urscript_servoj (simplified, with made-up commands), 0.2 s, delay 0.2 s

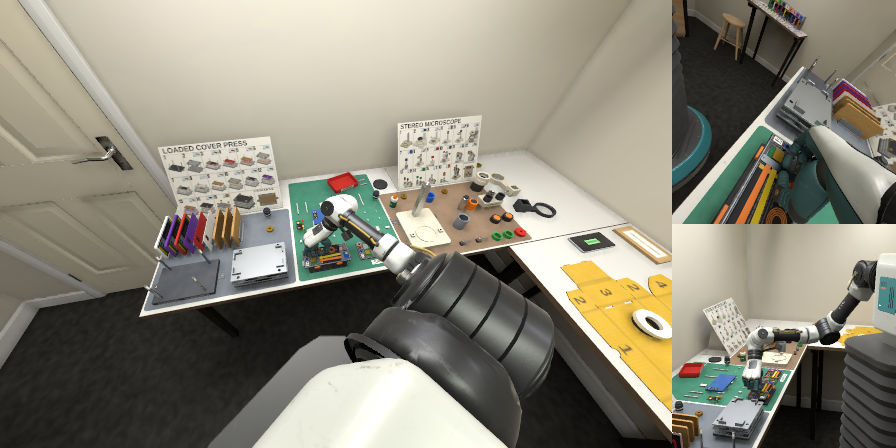R joints 6 36 91 70 -80 -57, 401 -339 812, -9 6 -99, 53 85 0, 0, tips 17 35 106, 19 55 107, 7 44 66, -10 42 59, -22 41 54. Torso joints 405. Base. Head -47 49. Camera 49 -62 1504, 45 -48 -76, -73 -69 0
servoj([0.1019, 0.6308, 1.5844, 1.2230, -1.4016, -0.9896])
rq_move(255)
set_thumb([0.017, 0.035, 0.106])
set_index([0.019, 0.055, 0.107])
set_middle([0.007, 0.044, 0.066])
set_ring([-0.010, 0.042, 0.059])
set_little([-0.022, 0.041, 0.054])
set_torso([0.405])
set_base([0.000, 0.000, 0.0000])
set_head([-0.8119, 0.8501])

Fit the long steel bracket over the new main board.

servoj([0.1031, 0.6312, 1.5862, 1.2234, -1.4029, -0.9876])
rq_move(237)
set_thumb([0.017, 0.030, 0.106])
set_index([0.018, 0.060, 0.107])
set_middle([0.007, 0.045, 0.066])
set_ring([-0.011, 0.042, 0.058])
set_little([-0.021, 0.040, 0.054])
